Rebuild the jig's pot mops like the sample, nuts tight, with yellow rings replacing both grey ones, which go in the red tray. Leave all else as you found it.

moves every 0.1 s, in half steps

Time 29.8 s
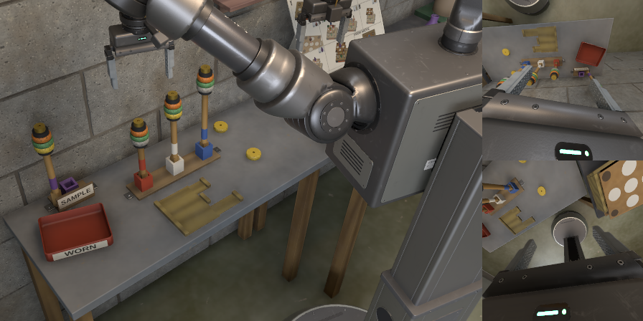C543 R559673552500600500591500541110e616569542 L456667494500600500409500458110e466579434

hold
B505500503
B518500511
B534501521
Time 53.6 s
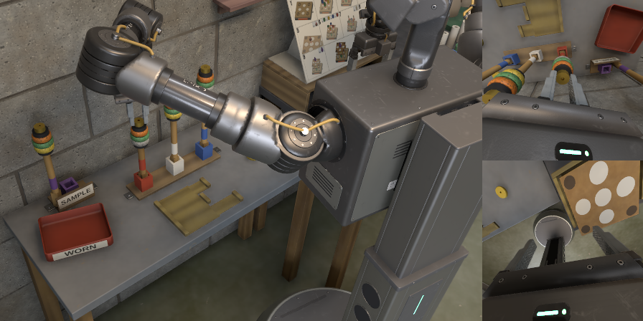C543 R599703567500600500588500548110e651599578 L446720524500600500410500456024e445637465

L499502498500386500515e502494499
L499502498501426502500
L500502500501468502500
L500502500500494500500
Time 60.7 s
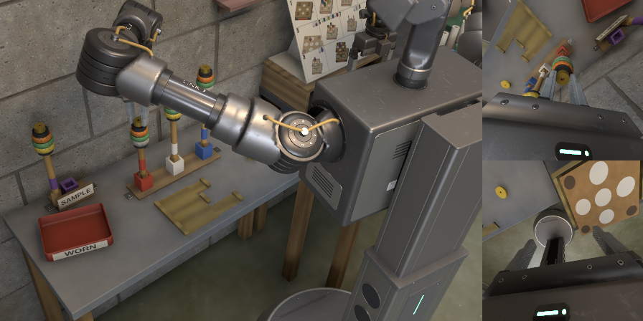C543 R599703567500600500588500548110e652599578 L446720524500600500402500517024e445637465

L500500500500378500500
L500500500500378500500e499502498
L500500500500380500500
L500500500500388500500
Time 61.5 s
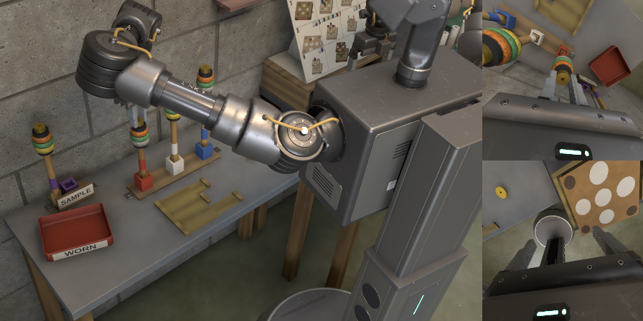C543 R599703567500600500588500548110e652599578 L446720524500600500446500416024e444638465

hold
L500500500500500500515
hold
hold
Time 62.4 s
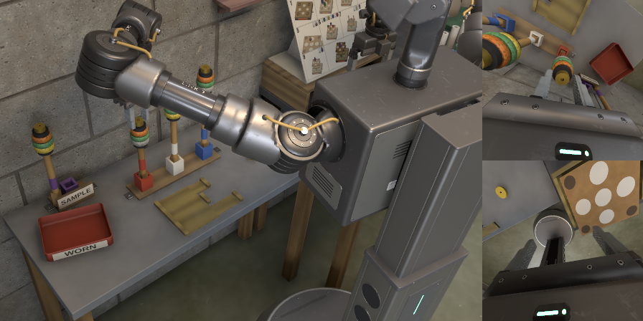C543 R599703567500600500588500548110e652599578 L445720524500600500437500423039e444638465

L500500500500604500500
L502498499498618501500e506484504
L502500499498622501500
L500498500500622500500e506484504
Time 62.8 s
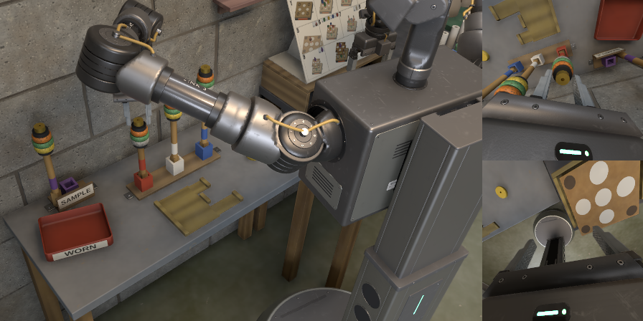C543 R599703567500600500588500548110e651599578 L446720524500600500400500493039e445635465

L500500500500622500500
L500500500500622500500
L500500500500622500500e507486501
L500498500500620500500
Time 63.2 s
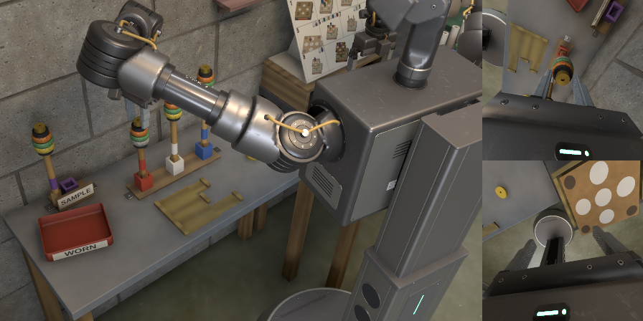C543 R599703567500600500588500548110e651599578 L445720524500600500428500569039e446633465

L500498500500622500500
L500498500500622500500
L500500500498622501500
L500500500500620500500
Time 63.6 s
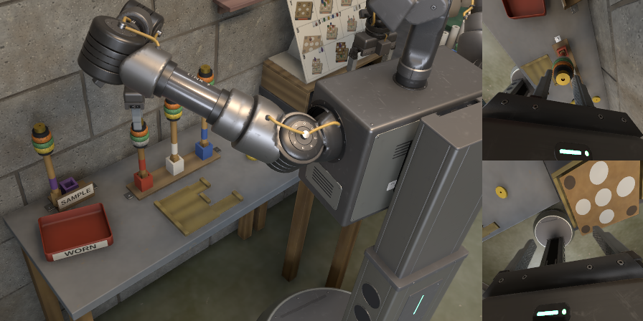C543 R599703567500600500588500548110e652599578 L445720524500600500503500600039e447631466

L500500500500622500500
L500500500500620500500e496506495
L500498500500620500500
L500500500500622500500
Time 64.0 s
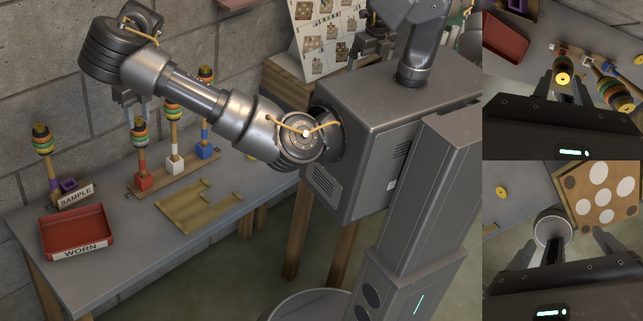C543 R599703567500600500588500548110e652599578 L445720524500600500576500565039e447631466

L500500500500622500500
L502500499500620500500e497506497
L502498499500622500500
L500500500500622500500
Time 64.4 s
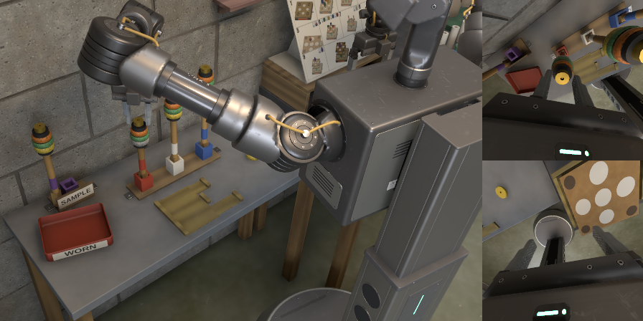C543 R599703567500600500588500548110e651599578 L446720524500600500599500487039e447631465

L500500500500620500500
L500500500500620500500e499502498
L500498500500622500500
L500500500500622500500
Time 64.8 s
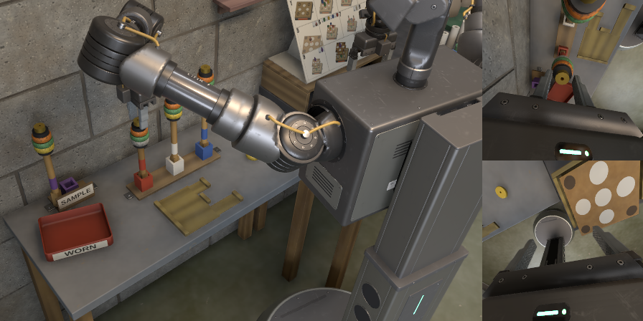C543 R599703567500600500588500548110e651599578 L445720524500600500557500418039e447631465

L500498500500622500500
L500500500498622501500e501500502
L500498500498598501500
L500500500500552500500
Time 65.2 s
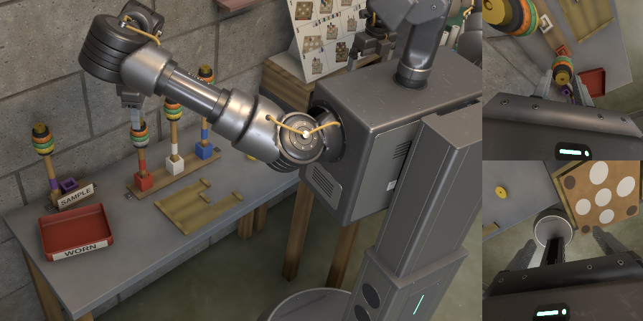C543 R599703567500600500588500548110e652599578 L446720524500600500487500401039e448631466

hold
hold
L502500499500500500461
hold
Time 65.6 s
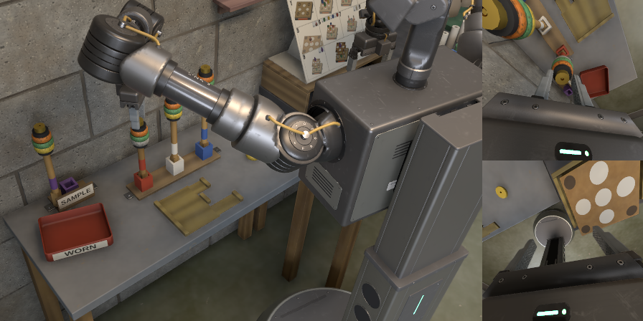C543 R599703567500600500588500548110e652599578 L446720524500600500485500401029e448630466

L500500500
hold
hold
hold
L500500500500474500500
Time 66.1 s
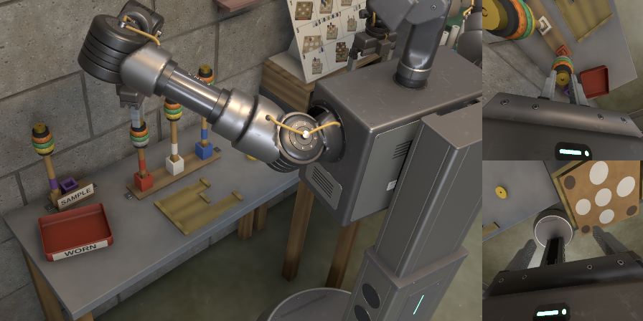C543 R599703567500600500588500548110e652599578 L446720524500600500485500401025e448630466

L500500500500430500500
L500500500500394500500
L500500500500382500500
L500500500500378500500
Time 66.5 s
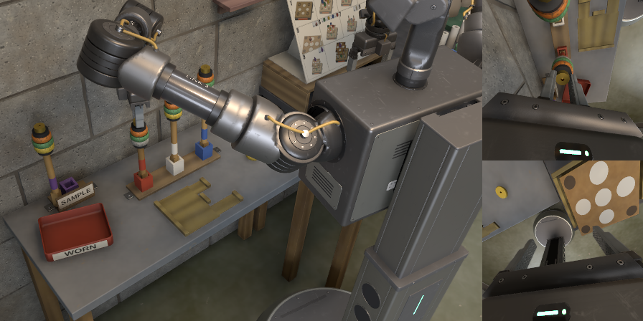C543 R599703567500600500588500548110e652599578 L446720524500600500544500410025e446633465

L500500500500378500500
L500500500500378500500e495510498
L502500499500378500500
L502500499500378500500
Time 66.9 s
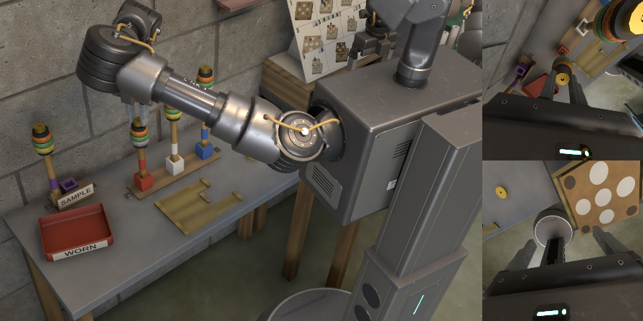C543 R599703567500600500588500548110e651599578 L445720524500600500596500473025e445636465

L502500499500380500500e502498499
L500500500501380502500e504490500
L500500500500380500500
L500500500500380500500
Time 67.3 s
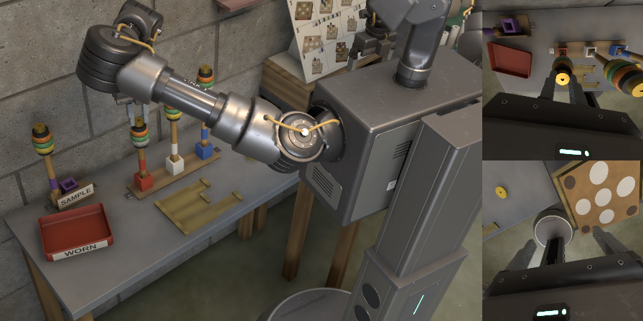C543 R599703567500600500588500548110e652599578 L446720524500600500585500553025e445636465

L499500498500378500500e501498502
L500500500500380500500e505486502
L500500500500378500500
L500500500500380500500
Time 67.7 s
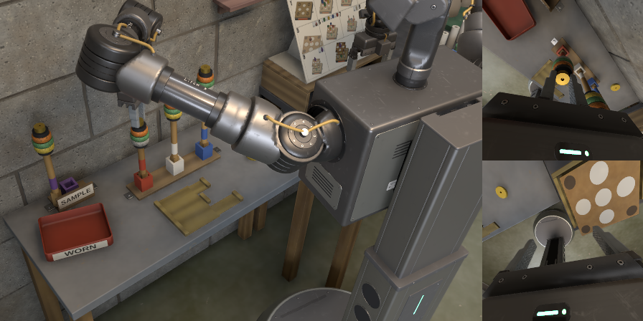C543 R599703567500600500588500548110e651599578 L446720524500600500517500599025e446635465

L500500500500380500500e497506499
L500500500500380500500e503492501
L500500500500378500500
L502500499500380500500
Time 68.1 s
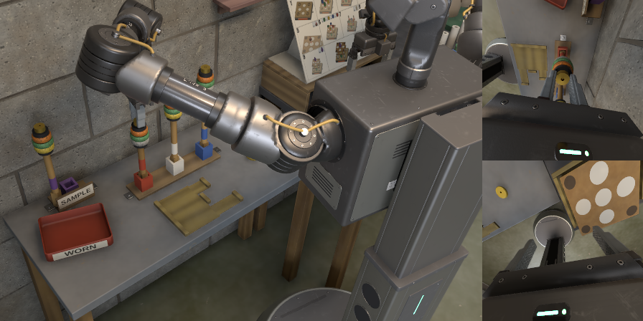C543 R599703567500600500588500548110e651599578 L445720524500600500438500579025e445636465

L502500499500380500500e500502500
L500500500500380500500e504488500
L500500500500378500500
L500500500500378500500
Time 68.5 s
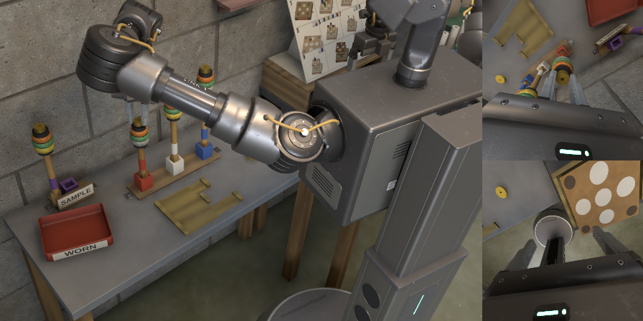C543 R599703567500600500588500548110e652599578 L446720524500600500400500507025e445635465

L500500500500378500500e497508499
L500500500500378500500e504488498
L500500500500380500500
L500500500500406500500
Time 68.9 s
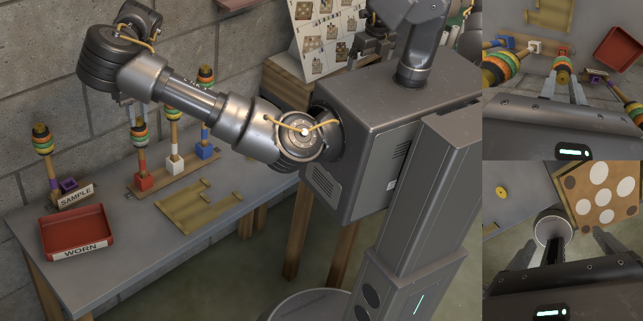C543 R599703567500600500588500548110e651599578 L446720524500600500428500430025e446635465

L500500500500450500500
hold
hold
L500500500500500500500
L500500500500500500536
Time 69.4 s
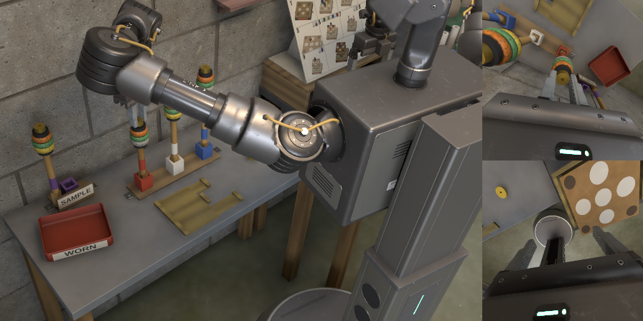C543 R599703567500600500588500548110e651599578 L445720524500600500446500416025e445636465

hold
hold
hold
hold
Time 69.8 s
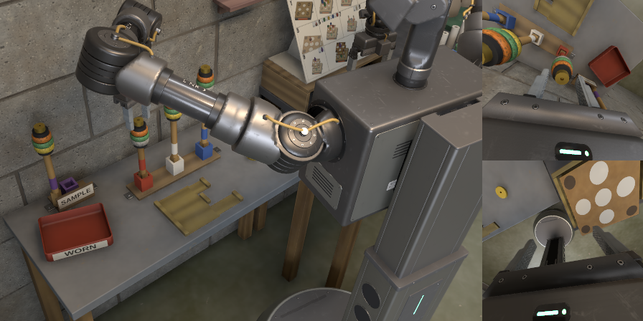C543 R599703567500600500588500548110e651599578 L445720524500600500446500416059e445636465

hold
L502502499500500500511
L500510500501506502500
L500522500501516502500
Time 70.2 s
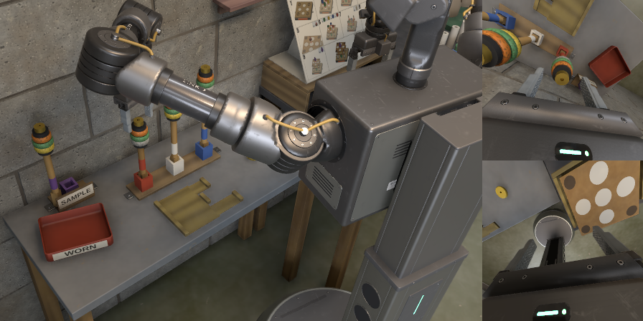C543 R599703567500600500588500548110e651599578 L446721524500600500445500417072e445637465

L500538500500526500500e497510503
L502548499499532498500
L500544500500530500500
L500532500500522500500
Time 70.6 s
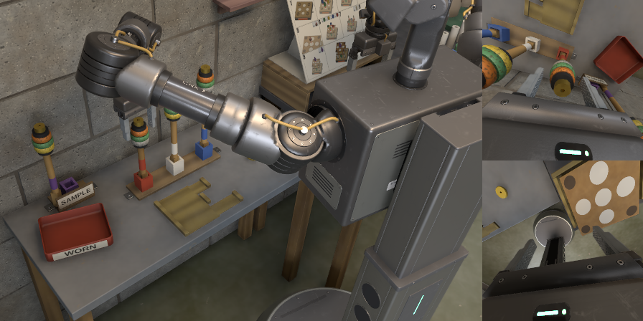C543 R599703567500600500588500548110e651599578 L446729524500600500430500429072e444640467

L500518500500512500500
hold
hold
L502498499500500500471
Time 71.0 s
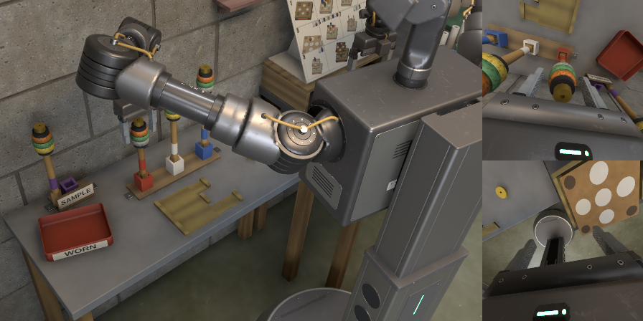C543 R599703567500600500588500548110e651599578 L446731524500600500426500433072e444641467

hold
hold
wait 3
L500500500500500500492
L500494500
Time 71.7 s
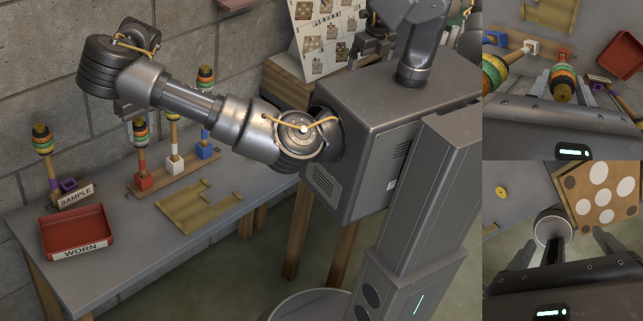C543 R599703567500600500588500548110e651599578 L446731524500600500426500433049e444641467

L500486500
L500472500
L500464500
L500468500
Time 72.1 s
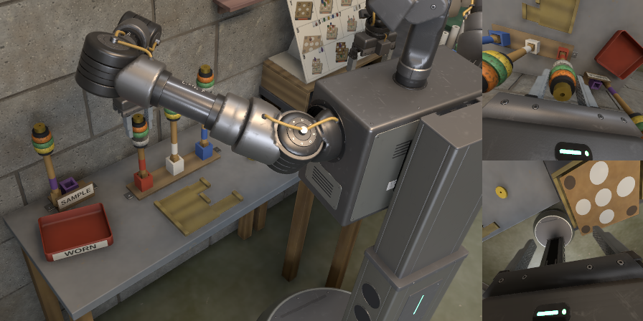C543 R599703567500600500588500548110e651599578 L446727524500600500426500433049e444639466

L500478500
L500488500
hold
hold
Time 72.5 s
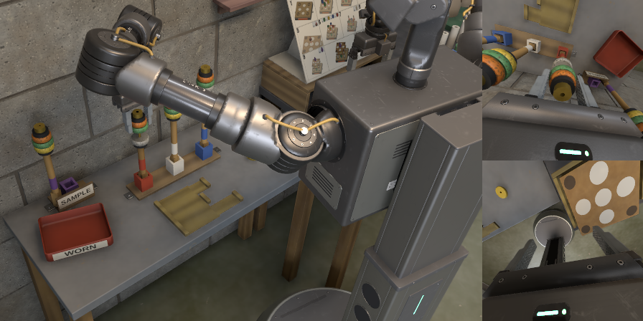C543 R599703567500600500588500548110e651599578 L445724524500600500426500433049e445637466

L502490499
L502478499
L500458500
L501444497e510468489
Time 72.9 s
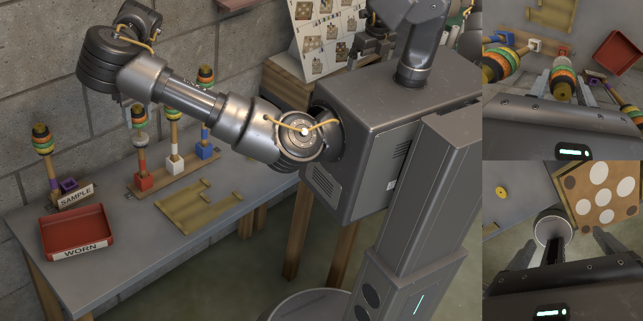C543 R599703567500600500588500548110e651599578 L445718524500600500426500433049e445636465

L502446484e508468479
L503462466e506470464
L504482444e500482445
L506500430e494498431
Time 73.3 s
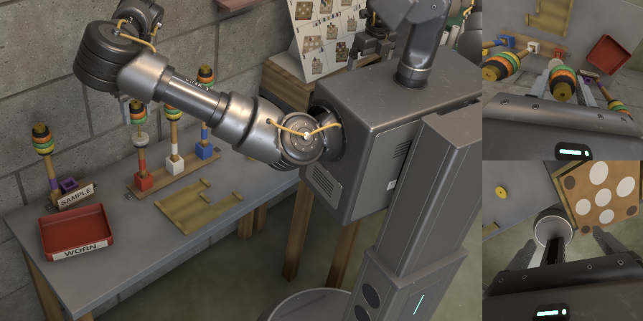C543 R599703567500600499588500548110e651599578 L446712516500600500426500433049e447630458

L507518427e489516431
L505528432
L504534446
L503534457
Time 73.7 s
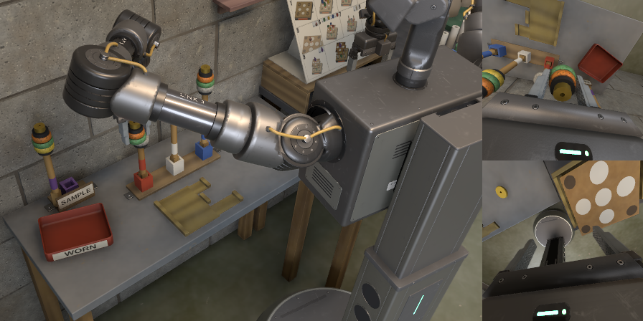C543 R599703567500600500588500548110e652599578 L447717504500600500426500433049e444634446

L503538466
L503540472
L503542477
L504540479
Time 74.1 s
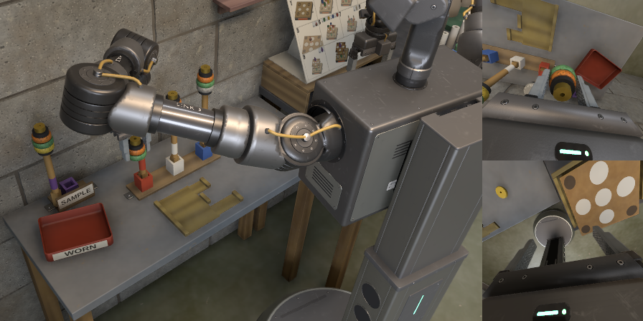C543 R599703567500600500588500548110e652599578 L448726498500600500426500433049e443640441

L502540479
L501542482
L501542482
L503542481
